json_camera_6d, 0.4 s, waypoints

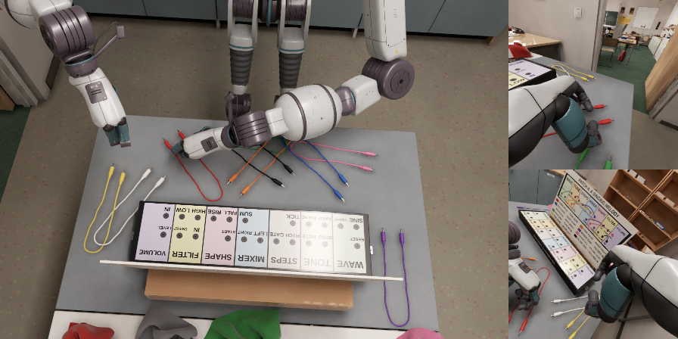R -313 -89 1030, -3 43 90, 38 84 -39, 12, tips 24 35 133, 26 81 135, 8 54 93. L -195 -87 1317, -40 -11 91, 80 -52 29, 12, tips 24 -36 133, 26 -81 135, 9 -54 93. Base. Camera 1194, 3 -43 -90
{"right": {"position": [-0.313, -0.089, 1.030], "rotation": [0.926, -0.330, 0.184, 0.377, 0.842, -0.387], "gripper": 0.012, "thumb": [0.024, 0.035, 0.133], "index": [0.026, 0.081, 0.135], "middle": [0.008, 0.054, 0.093]}, "left": {"position": [-0.195, -0.087, 1.317], "rotation": [-0.444, -0.847, -0.292, 0.803, -0.520, 0.290], "gripper": 0.012, "thumb": [0.024, -0.036, 0.133], "index": [0.026, -0.081, 0.135], "middle": [0.009, -0.054, 0.093]}, "base": [0.000, 0.000, 0.000]}

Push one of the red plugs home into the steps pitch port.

{"right": {"position": [-0.313, -0.089, 1.030], "rotation": [0.926, -0.330, 0.184, 0.377, 0.842, -0.387], "gripper": 0.012, "thumb": [0.024, 0.035, 0.134], "index": [0.026, 0.081, 0.135], "middle": [0.008, 0.054, 0.093]}, "left": {"position": [-0.214, -0.100, 1.349], "rotation": [-0.429, -0.856, -0.288, 0.817, -0.504, 0.281], "gripper": 0.012, "thumb": [0.024, -0.036, 0.133], "index": [0.026, -0.082, 0.135], "middle": [0.009, -0.054, 0.093]}, "base": [0.000, 0.000, 0.000]}
